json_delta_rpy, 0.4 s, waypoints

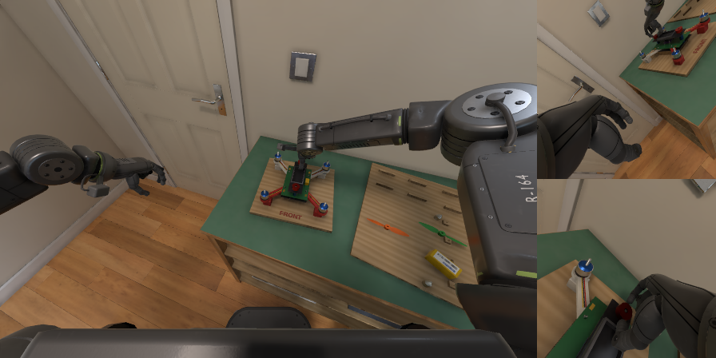R 600 -120 93, -2 0 -100, 96 -27 -2, 18, tips 13 18 91, 14 59 92, 6 38 54, -8 36 48, -18 34 43. L 429 317 172, 0 0 -100, -87 50 0, 32, tips 13 -17 104, 20 -62 105, 5 -62 105, -8 -34 55, -18 -32 50. Base. Head 0 50. Camera 131 2 561, 64 0 -77, 0 -100 0

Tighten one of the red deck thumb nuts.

{"right": {"position": {"x": 0.7, "y": 0.1, "z": 1.1}, "rotation": {"roll": 0.2, "pitch": -0.3, "yaw": 49.5}, "grip": 0.24, "thumb": {"thumb_x": 1.3, "thumb_y": -0.7, "thumb_z": -0.3}, "index": {"index_x": -0.6, "index_y": 2.1, "index_z": -0.1}, "middle": {"middle_x": 0.0, "middle_y": -1.2, "middle_z": 7.4}, "ring": {"ring_x": 0.0, "ring_y": -1.7, "ring_z": 5.7}, "little": {"little_x": 0.3, "little_y": -0.5, "little_z": 4.3}}, "left": {"position": {"x": -0.1, "y": 0.1, "z": -0.1}, "thumb": {"thumb_x": 0.1, "thumb_y": 0.2, "thumb_z": 0.0}, "index": {"index_x": 0.0, "index_y": 0.4, "index_z": 0.0}, "ring": {"ring_x": 0.0, "ring_y": 0.0, "ring_z": 0.1}, "little": {"little_x": 0.0, "little_y": 0.1, "little_z": -0.7}}, "base": {"forward": -0.1, "left": 0.0, "turn_left": 0.0}}
